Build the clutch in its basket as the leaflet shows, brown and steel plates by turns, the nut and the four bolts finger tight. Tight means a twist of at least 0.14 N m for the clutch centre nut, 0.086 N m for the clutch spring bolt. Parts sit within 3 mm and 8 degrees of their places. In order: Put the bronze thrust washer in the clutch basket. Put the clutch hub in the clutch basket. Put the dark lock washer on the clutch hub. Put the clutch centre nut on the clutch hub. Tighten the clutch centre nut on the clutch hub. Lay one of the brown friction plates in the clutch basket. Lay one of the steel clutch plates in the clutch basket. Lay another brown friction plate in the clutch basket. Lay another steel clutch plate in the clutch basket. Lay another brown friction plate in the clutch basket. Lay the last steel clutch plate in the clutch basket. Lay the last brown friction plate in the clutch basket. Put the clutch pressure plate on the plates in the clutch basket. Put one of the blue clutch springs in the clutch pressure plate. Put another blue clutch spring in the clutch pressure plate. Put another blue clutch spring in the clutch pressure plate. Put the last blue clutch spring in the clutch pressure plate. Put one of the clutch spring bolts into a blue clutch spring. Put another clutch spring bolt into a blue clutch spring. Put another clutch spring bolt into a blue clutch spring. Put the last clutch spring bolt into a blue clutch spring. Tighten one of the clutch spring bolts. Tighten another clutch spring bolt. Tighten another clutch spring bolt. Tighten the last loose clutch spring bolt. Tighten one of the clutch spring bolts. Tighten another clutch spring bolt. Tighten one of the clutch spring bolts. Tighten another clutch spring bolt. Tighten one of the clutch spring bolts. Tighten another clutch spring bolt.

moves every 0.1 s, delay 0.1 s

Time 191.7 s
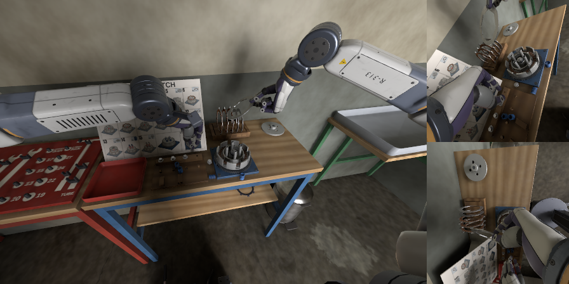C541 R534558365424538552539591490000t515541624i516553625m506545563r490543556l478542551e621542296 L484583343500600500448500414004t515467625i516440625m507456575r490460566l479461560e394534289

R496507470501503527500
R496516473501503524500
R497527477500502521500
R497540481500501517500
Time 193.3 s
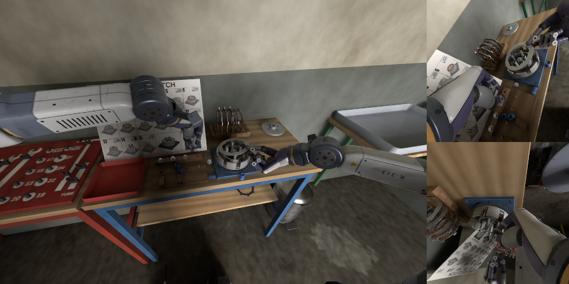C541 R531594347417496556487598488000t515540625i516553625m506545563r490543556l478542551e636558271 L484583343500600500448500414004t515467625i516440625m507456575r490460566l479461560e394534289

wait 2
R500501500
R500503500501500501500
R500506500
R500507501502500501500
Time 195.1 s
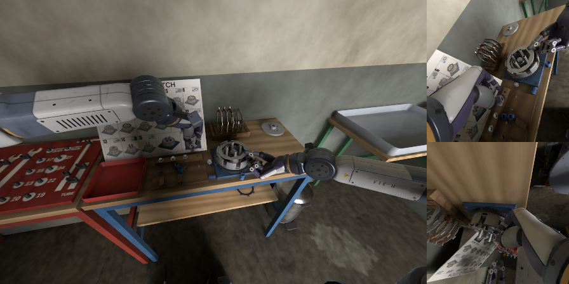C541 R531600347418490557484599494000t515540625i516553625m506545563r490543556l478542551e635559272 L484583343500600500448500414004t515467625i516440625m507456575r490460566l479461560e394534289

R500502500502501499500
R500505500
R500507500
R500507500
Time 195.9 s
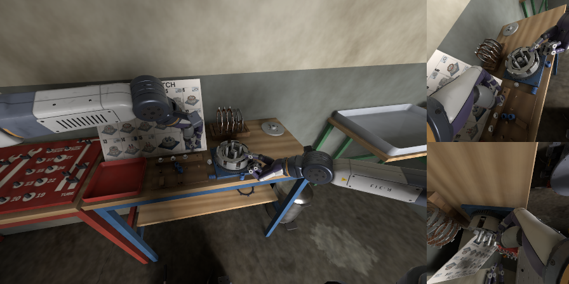C541 R531603347419490557485599496000t515540625i517552625m506545563r490543556l478542551e635560273 L484583343500600500448500414004t515467625i516440625m507456575r490460566l479461560e394534289

hold
R501501500
hold
Rt504514495i502490496
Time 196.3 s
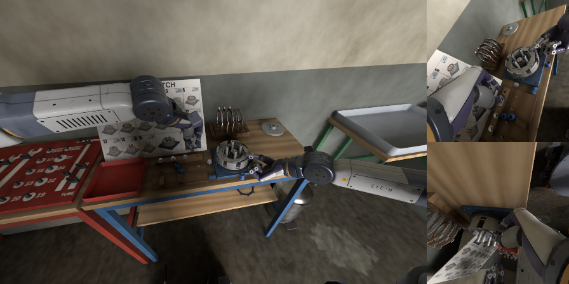C541 R532603347419490557485599496000t515540625i517552625m506545563r490543556l478542551e635560272 L484583343500600500448500414004t515467625i516440625m507456575r490460566l479461560e394534289

R500500500
hold
hold
hold
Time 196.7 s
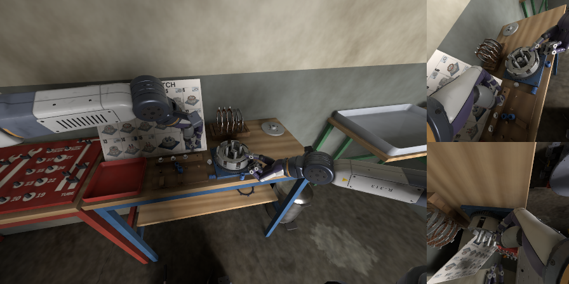C541 R532603347419490557485599496000t516540625i517552625m506545563r490543556l478542551e635560272 L484583343500600500448500414004t515467625i516440625m507456575r490460566l479461560e394534289

Rt500496500i500499500l501500500
Rt501498499i500499500
Rt502498499i500499500
Rt503498499i500499500
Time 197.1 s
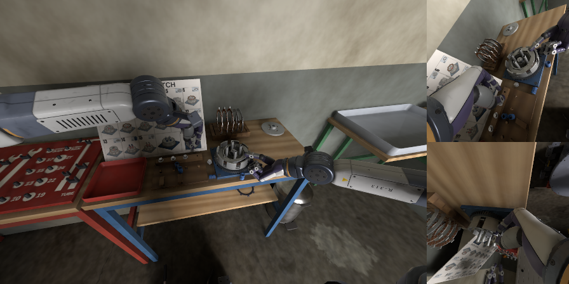C541 R532603347419490557485599496000t516537624i517553626m506545563r490543556l478542551e635560272 L484583343500600500448500414004t515467625i516440625m507456575r490460566l479461560e394534289

Rt502495500
Rt501493500
Rt498491501i500499500
Rt497494501
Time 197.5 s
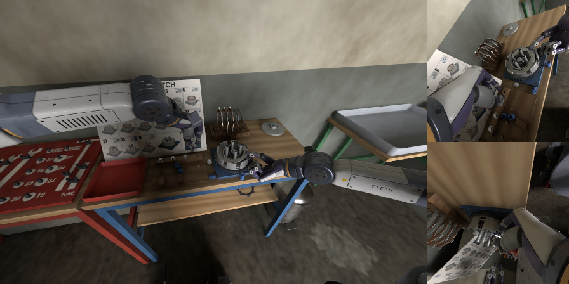C541 R532603347419490557485599496003t518532624i517553626m506545563r490543556l478542551e635560272 L484583343500600500448500414004t515467625i516440625m507456575r490460566l479461560e394534289

Ri500499500
Ri500499500
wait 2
R501500499
R503500498
R504500497
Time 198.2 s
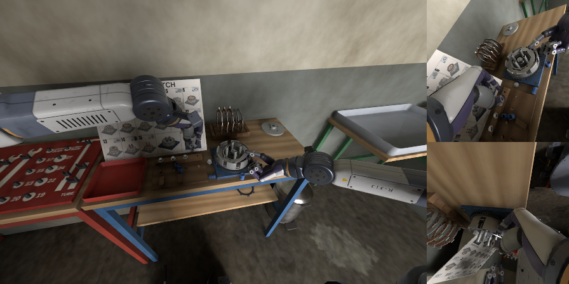C541 R532603347419490557485599496008t515527625i516554626m506545563r490543556l478542551e636559271 L484583343500600500448500414004t515467625i516440625m507456575r490460566l479461560e394534289

R505500497i500499500
R505500497i500499500
R505499497i500499500
R504499496i501500500
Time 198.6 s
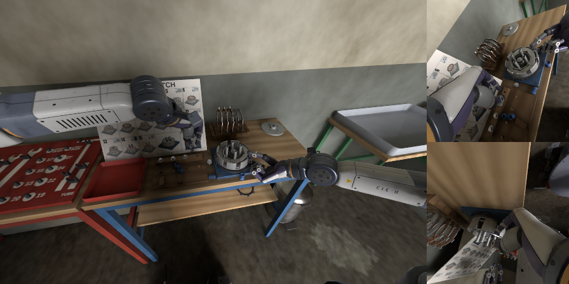C541 R534603346419490557485599496008t515527625i516554626m506545563r490543556l478542551e636559269 L484583343500600500448500414004t515467625i516440625m507456575r490460566l479461560e394534289

R504499496i500501500
R505500497i500501500
R505500497t499500499
R505500497
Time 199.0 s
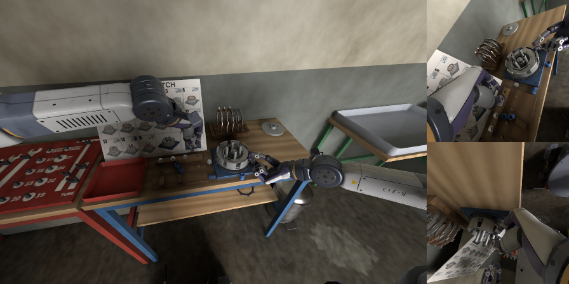C541 R536603344419490557485599496006t515527625i517551625m506545563r490543556l478542551e637558266 L484583343500600500448500414004t515467625i516440625m507456575r490460566l479461560e394534289

R505500497
R505500497
R504500497
R503500497
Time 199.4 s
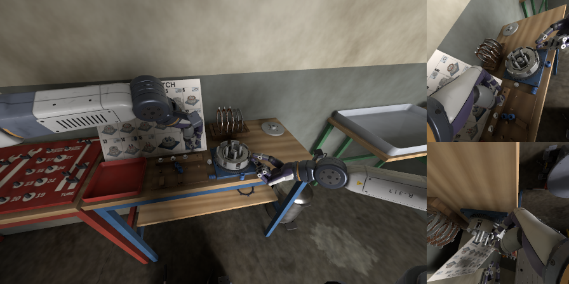C541 R538603343419490557485599496006t515527624i517550625m506545563r490543556l478542551e638558264 L484583343500600500448500414004t515467625i516440625m507456575r490460566l479461560e394534289

hold
hold
hold
L513500502t500499500i500501500
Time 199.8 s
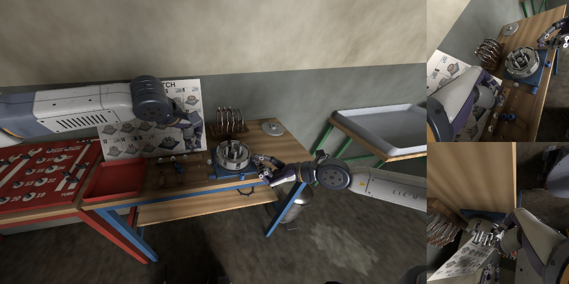C541 R539603342419490557485599496006t515527624i517550625m506545563r490543556l478542551e638557263 L484583343500600500448500414004t515467625i516440625m507456575r490460566l479461560e394534289

L527500504500498500500
L542500507500497500500
L551500509500495500500e546492523
R501500500 L554500509500494500500e551491521
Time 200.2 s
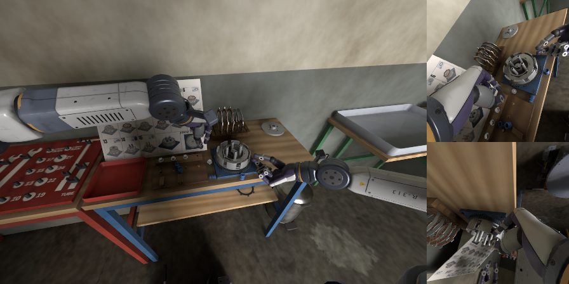C541 R539603342419490557485599496006t515527624i517550625m506545563r490543556l478542551e638557263 L494583345500600500450500413002t515466625i516441626m507456575r490460566l479461560e403534295

L554501508500493500500e555494519
L551507508500494500500e553501516
L547515507501495500500e547505512
L539526506e540515511
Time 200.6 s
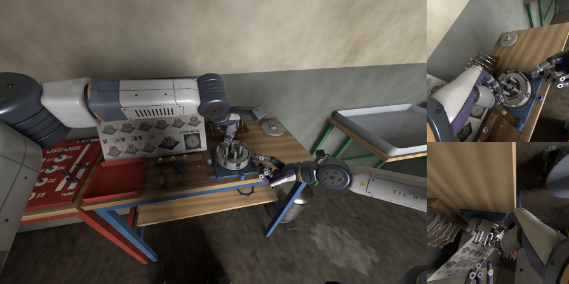C541 R539603342419490557485599496006t515527624i517550625m506545563r490543556l478542551e638557263 L518585349500600499459499409002t515466625i516441626m507456575r490460566l479461560e430532304

L531531505501498499500e530529511
L519527504e517535509
L509520502e508531506
L502514501e502520503
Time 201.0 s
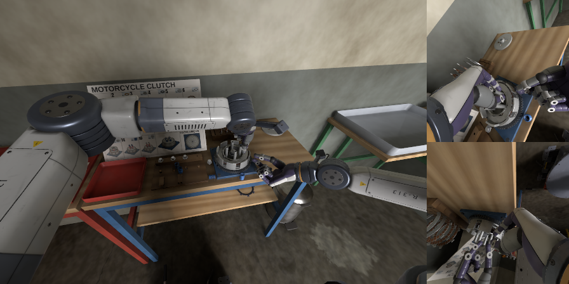C541 R539603342419490557485599496006t515527624i517550625m506545563r490543556l478542551e638557263 L530596351500600500461500408002t515466625i516441626m507456575r490460566l479461560e439544308

L500512499500500500500
L500509499
L500507500
hold
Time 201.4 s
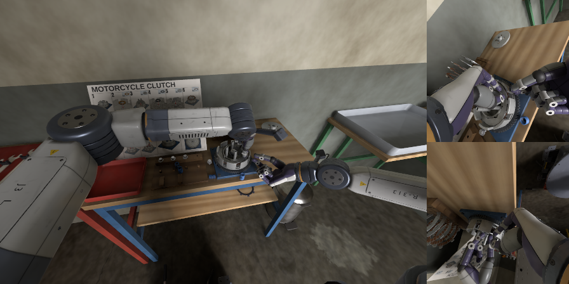C541 R539603342419490557485599496006t515527624i517550625m506545563r490543556l478542551e638557263 L530600351500600500462500408002t515466625i516441626m507456575r490460566l479461560e439547308

hold
hold
hold
hold
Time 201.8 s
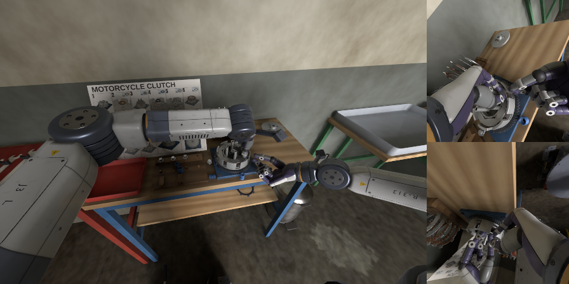C541 R539603342419490557485599496006t515527624i517550625m506545563r490543556l478542551e638557263 L530601351500600500461500408002t515466625i516441625m507456575r490460566l479461560e439548308

Lt499500499
hold
hold
hold
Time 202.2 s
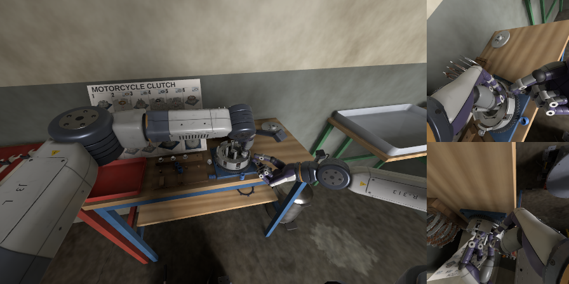C541 R539603342419490557485599496006t515527624i517550625m506545563r490543556l478542551e638557263 L530601351500600500461500408002t515466624i516441625m507456575r490460566l479461560e439548308

L500501500
Lt500500501
hold
L501501500
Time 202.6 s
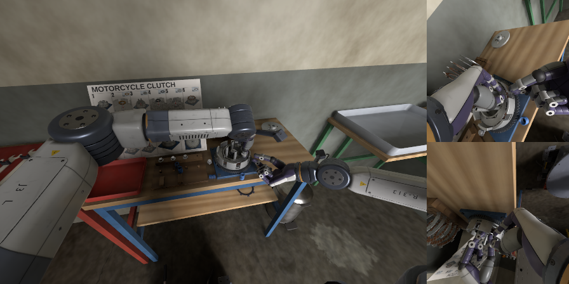C541 R539603342419490557485599496006t515527624i517550625m506545563r490543556l478542551e638557263 L530601351500600500461500408002t515466624i516441625m507456575r490460566l479461560e439548308

hold
L502501499
hold
L502501499
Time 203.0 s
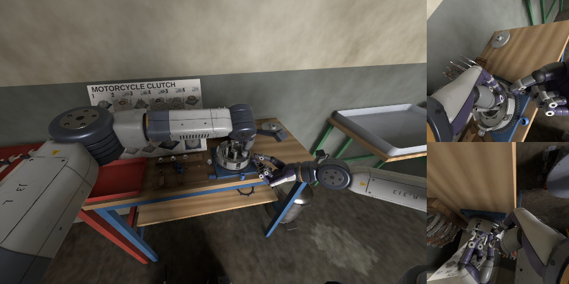C541 R539603342419490557485599496006t515527624i517550625m506545563r490543556l478542551e638557263 L531600351500600500461500408002t514466624i516441625m507456575r490460566l479461560e440548308

hold
hold
L500500500
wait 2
L500496500
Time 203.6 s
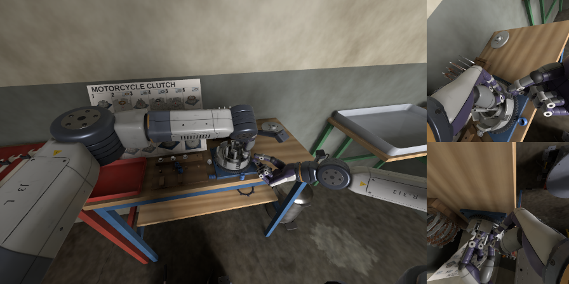C541 R539603342419490557485599496006t515527624i517551625m506545563r490543556l478542551e638557263 L531601351500600500461500408002t515466625i516441625m507456575r490460566l479461560e440548308

L500492500
L499486500
L497483500
L489482498501501501500
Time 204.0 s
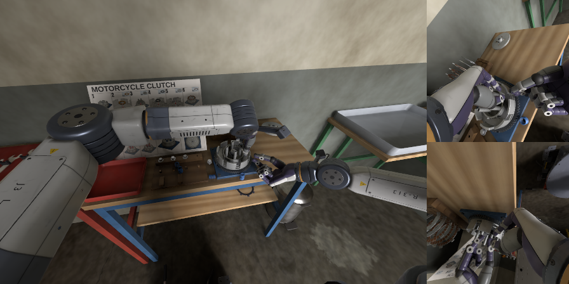C541 R539603342419490557485599496006t515527624i517551625m506545563r490543556l478542551e638557263 L531597351500600500462500408002t515466625i516441625m507456575r490460566l479461560e440546308

L479484496500502501500
L465485495500503500500
L454487494500504500500e451493490
L445488492500505500500e443493485
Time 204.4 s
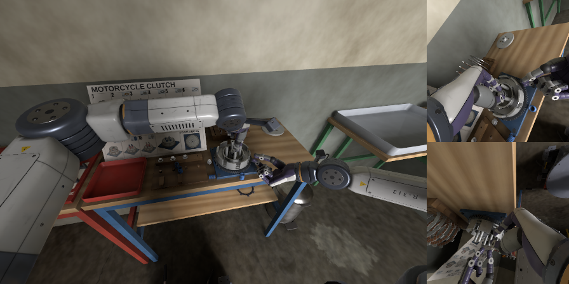C541 R539603342419490557485599496006t515527624i517551625m506545563r490543556l478542551e638557263 L517589349500600501458500409002t515466625i516441625m507456575r490460566l479461560e425542306

L442488490500506500500e442497481
L441488490499506500500e443501477
L443489491499505500500e447501474
L453492493499504500500e458502476
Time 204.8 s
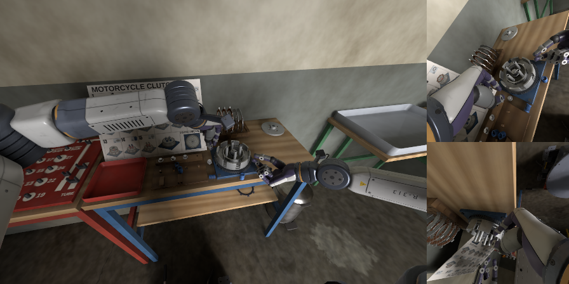C541 R539603342419490557485599496006t515527624i517551625m506545563r490543556l478542551e638557263 L496585345500600501452501413002t515466625i516441625m507456575r490460566l479461560e407542299

L466494495500503501500e470501481
L483497498500502501500e486500490
L494498500
hold
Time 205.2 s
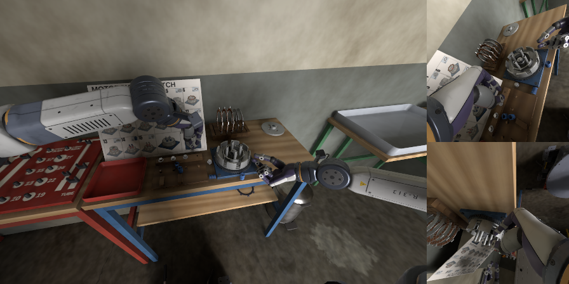C541 R539603342419490557485599496006t515527624i517551626m506545563r490543556l478542551e638557263 L484583343500600501448501415002t515466625i516441625m507456575r490460566l479461560e394542291

hold
hold
Ri499507501m500499503r500499502l500499501
Rt500501500i499508501m500499507r500497503l501497503
Rt500495500i498511501m500498507r500498506l500499504
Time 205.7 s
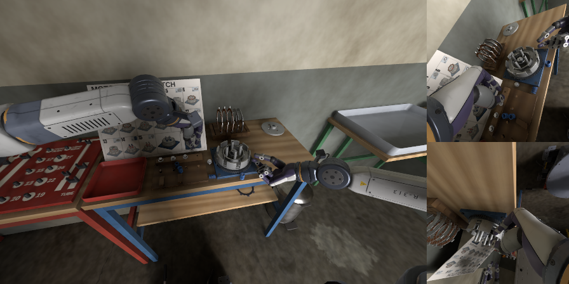C541 R539603342419490557485599496007t515527624i517553626m506544566r490541557l478541552e638557263 L484582343499600501448500414002t515466625i516441625m507456575r490460566l479461560e394542291

Rt500484500i498520500m500499507r500499504l500499503
Rt501474500i499529500m500500505r500500503l500499506
Rt501466499i500533499r500500502
Ri499530498r500500502
